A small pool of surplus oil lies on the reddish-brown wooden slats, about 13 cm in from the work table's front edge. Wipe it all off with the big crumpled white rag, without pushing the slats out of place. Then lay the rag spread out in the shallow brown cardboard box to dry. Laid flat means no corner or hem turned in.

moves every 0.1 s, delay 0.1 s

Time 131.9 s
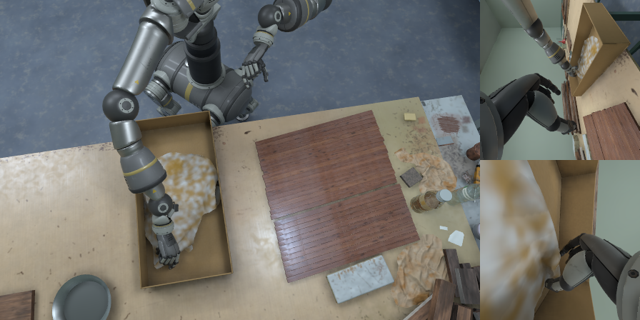C571 R441772261455572447569490428034t513507604i513572605m505536562r492534554l482533550e419697359 L517724395528562426582524551039t513496604i513426605m505463562r492466555l482467550e578729488

R501468507497501499500r500499501
R502467514497501500500
R502468522
R501470529499501501500
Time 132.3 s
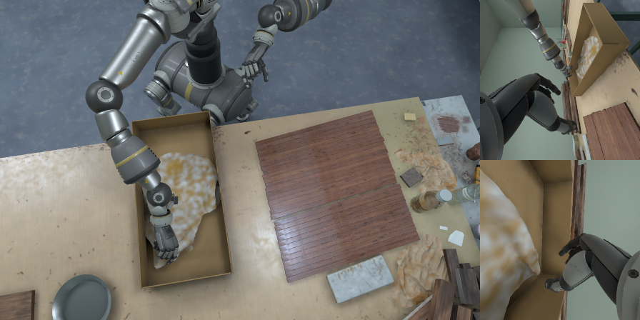C571 R442757267455570445568487428034t512507604i513572605m505536563r492534555l482533550e407694365 L517724395528562426582524551039t513496604i513426605m505463562r492466555l482467550e578729488

R500473534500501502500
R500475536
R500476536501501501500
R501481528
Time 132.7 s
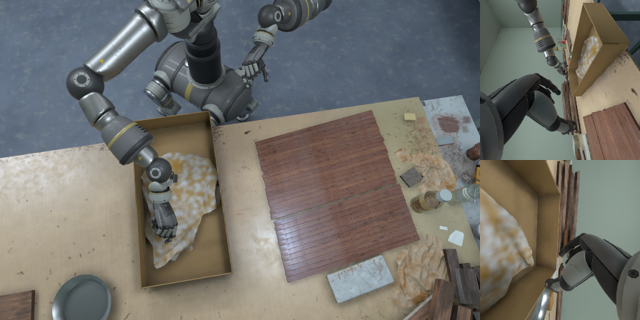C571 R442746282453569446567489427034t512507604i513572605m505536563r492534555l482533550e394693375 L517724395528562426582524551039t513496604i513426605m505463562r492466555l482467550e578729488

R501487519500501501500
R500494509
hold
R500500500
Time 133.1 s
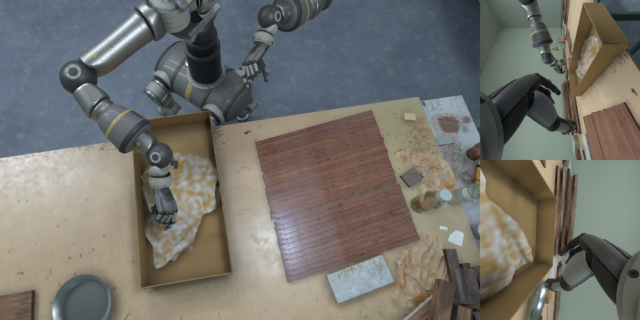C571 R443742288451569446566489426034t512507604i513572605m505536563r492534555l482533550e391693378 L517724395528562426582524551039t513496604i513426605m505463562r492466555l482467550e578729488

hold
R500500500501499500500t500499500i500501500
R500501504503496500500t500495500i500504500e495502505
R499501509505493499500t500492500i500508500e491504510
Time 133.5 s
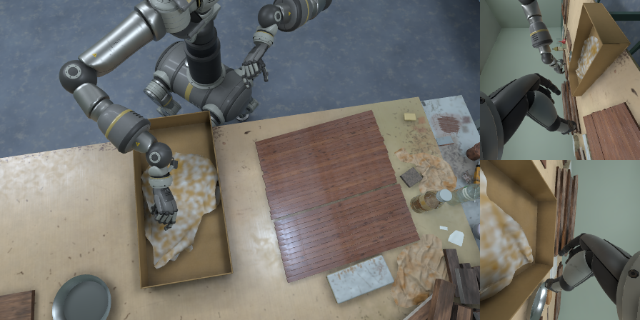C571 R443742288453570447568491428036t512506604i513573605m505536563r492534555l482533550e390693379 L517724395528562426582524551039t513496604i513426605m505463562r492466555l482467550e578729488

R498502517508489498500t500490500i500510500e487501515
R498505525511486498500t500489500i500511500e484496519
R497507532511485498500t500489499i500510499
R496508536511485498500
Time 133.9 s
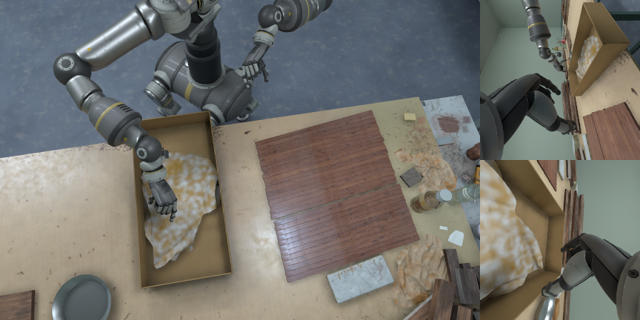C571 R442744299465579449581498442056t512493604i513587605m505536563r492534555l482533550e384692387 L517723395528562426582524551039t513496604i513426605m505463562r492466555l482467550e578729488

R497511538511485498500
R498513539511485498500e488486519
R498515539512484498500e490486517
R498517538512484498500e493486513
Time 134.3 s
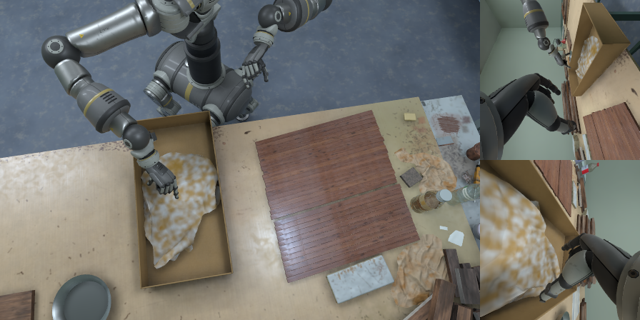C571 R442750317479588457593504463060t512489603i513589604m505536563r492534555l482533550e378686396 L517723395528562426582524551039t513496604i513426605m505463562r492466555l482467550e578729488

R499519535512485498500e496490509
R499520533512485498500e496498508
R499520530512484498500e496507506
R499519527512484498500e497513504
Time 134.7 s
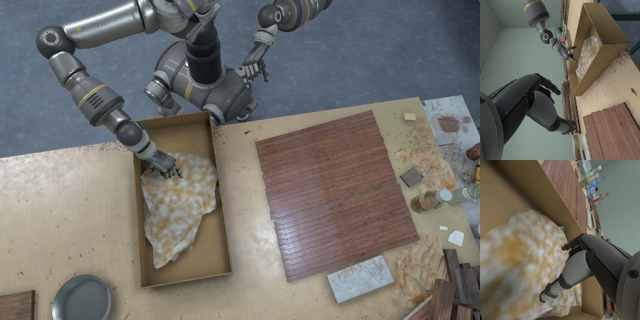C571 R442759332491595470599505486060t512489603i513589604m505536563r492534555l482533550e376685400 L517724395528562426582524551039t513496604i513426605m505463562r492466555l482467550e578729488

R499520524511485498500e499516501
R500520521511485498500
R501519517511485498500
R500518513510487499500
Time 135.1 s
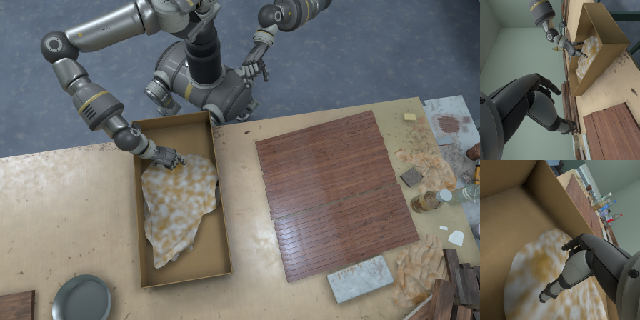C571 R442768342499599485599502510060t512489603i513589604m505536563r492534555l482533550e376691399 L517724395528562426582524551039t513496604i513426605m505463562r492466555l482467550e578729488

R500515509507490499500
R500513507505492499500
R500512505504494499500
R499510503503497500500
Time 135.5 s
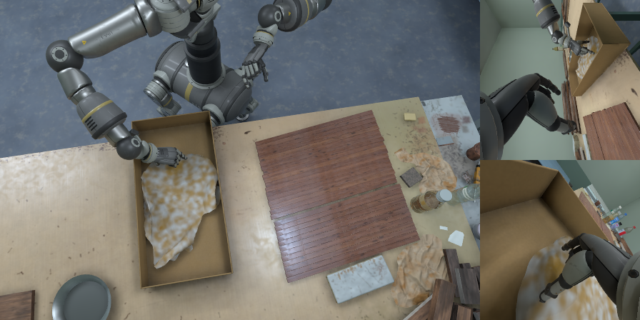C571 R442774345503600494597499523060t512489603i513589604m505536563r492534555l482533550e379695395 L517724395528562426582524551039t513496604i513426605m505463562r492466555l482467550e578729488

R500507501
R500506500
R500504500
R500502500
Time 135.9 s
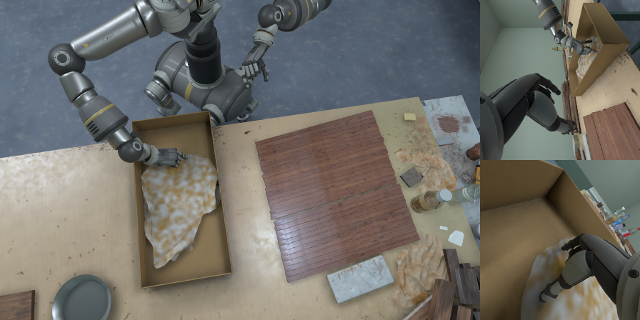C571 R442777346502600495597499523061t512489603i513589604m505536563r492534555l482533550e379695394 L517724395528562426582524551039t513496604i513426605m505463562r492466555l482467550e578729488

R500502500
hold
hold
R499502499t501501501
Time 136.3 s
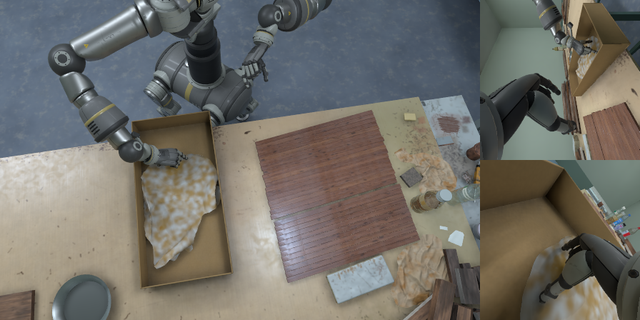C571 R443777346502600495597499523061t512488603i513588604m505536563r492534555l482533550e379695394 L517724395528562426582524551039t513496604i513426605m505463562r492466555l482467550e578729488

R499503500
R500503506500503500500
R501503510500506499500t501502501
R501502509501505499500
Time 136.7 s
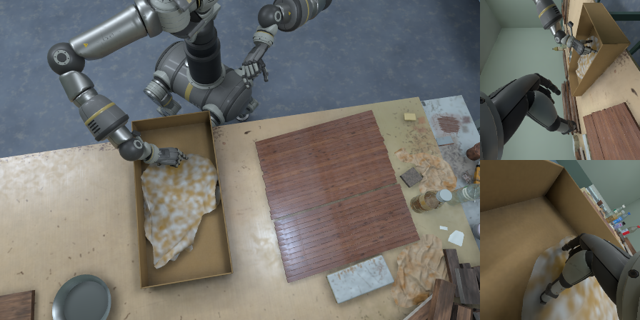C571 R443777348502600495598499519062t510488602i512588604m505536563r492534555l482533550e378694395 L517724395528562426582524551039t513496604i513426605m505463562r492466555l482467550e578729488

R501502504i501501500
hold
Rt505504502i501502500
R500502502500501500500t505505502
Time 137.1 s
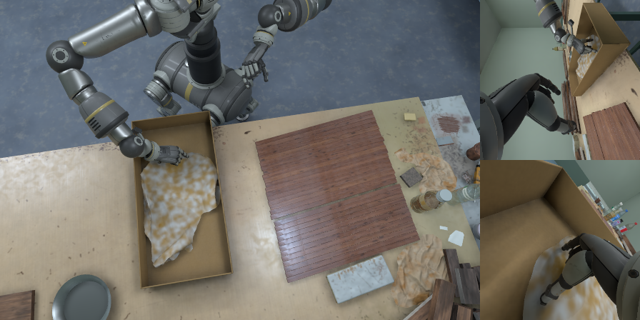C571 R443777348502600495598499517062t510487602i513589604m505536563r492534555l482533550e378694396 L517724395528562426582524551039t513496604i513426605m505463562r492466555l482467550e578729488

R501502506500504500500
R502502511500507500500t506505502
R503502515501508500500
R503503517501507500500i501502499
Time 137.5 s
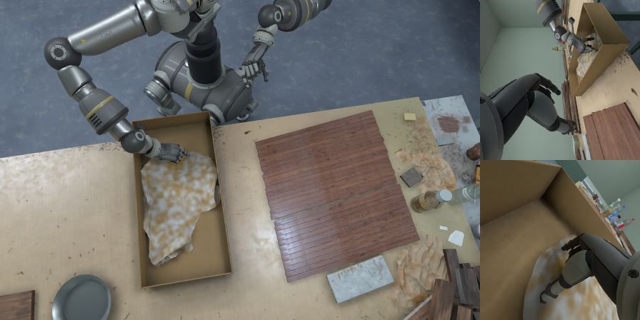C571 R444777352501600495600500509061t512489603i513588604m505536563r492534555l482533550e377692398 L517724395528562426582524551039t513496604i513426605m505463562r492466555l482467550e578729488

R502503518
R501502518t505505501
R501503517500498499500t505505502i501503499
R501503514500497499500
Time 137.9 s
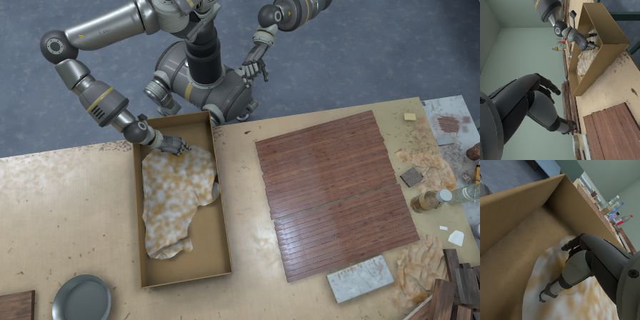C571 R445777359501600494600500507060t512490603i513588604m505536563r492534555l482533550e375689401 L517724395528562426582524551039t513496604i513426605m505463562r492466555l482467550e578729488

R501503510501498500500
R500503505501499500500
Rt507504501
hold
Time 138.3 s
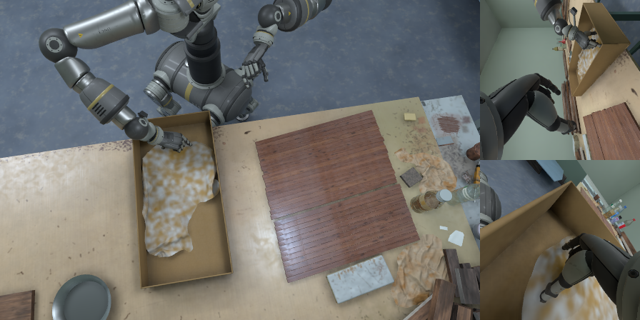C571 R445777361500600494600500509061t512490603i513590603m505536563r492534555l482533550e375689402 L517724395528562426582524551039t513496604i513426605m505463562r492466555l482467550e578729488

R500502502501500499500
R499502505502500499500i501500500
R498502509
R497503513502500499500
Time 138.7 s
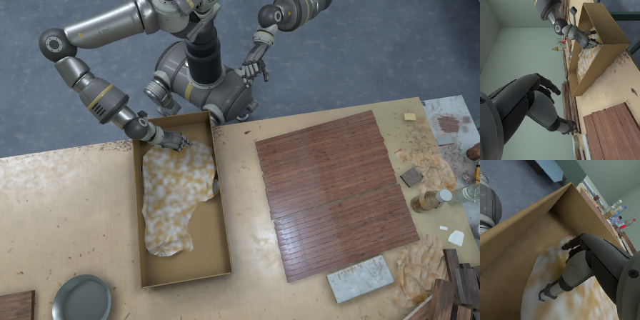C571 R445777363501600495600500510060t514490603i513589604m505536563r492534555l482533550e375689403 L517724395528562426582524551039t513496604i513426605m505463562r492466555l482467550e578729488

R496503516t504503501
R495503516501499500500
R495503514i500502499
R496502509t504502501
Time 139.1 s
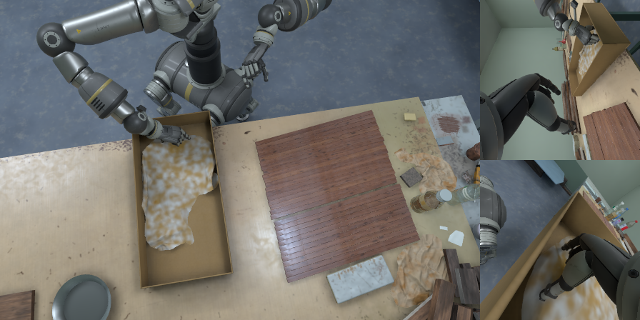C571 R443777368501600496599500511059t513491603i513589604m505536563r492534555l482533550e373687406 L517724395528562426582524551039t513496604i513426605m505463562r492466555l482467550e578729488

R498502505
Rt504501500
hold
hold
